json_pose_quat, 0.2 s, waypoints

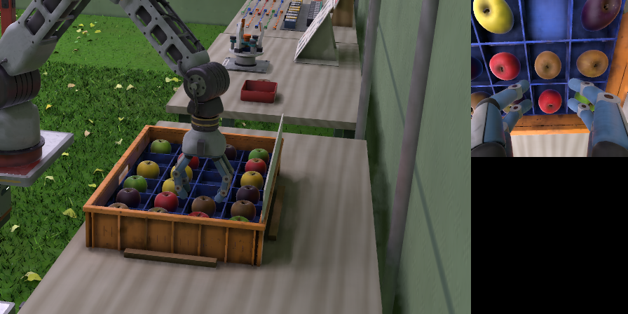R 840 -237 116, 1 0 -100, 100 -1 1, 61, tips 18 -39 146, 18 38 147, -18 38 147, -18 -38 146. Base. Camera 1075 -1788 797, -10 93 -35, 99 13 6
{"arm": {"position": [0.840, -0.237, 0.116], "rotation": [0.004, 0.711, 0.704, 0.002], "gripper": 0.061, "thumb": [0.018, -0.039, 0.146], "index": [0.018, 0.038, 0.147], "middle": [-0.018, 0.038, 0.147], "ring": [-0.018, -0.038, 0.146]}, "base": [0.000, 0.000, 0.000]}

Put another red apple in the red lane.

{"arm": {"position": [0.839, -0.273, 0.116], "rotation": [0.001, 0.709, 0.705, 0.001], "gripper": 0.063, "thumb": [0.018, -0.040, 0.146], "index": [0.018, 0.039, 0.147], "middle": [-0.018, 0.039, 0.147], "ring": [-0.018, -0.039, 0.146]}, "base": [0.000, 0.001, 0.000]}
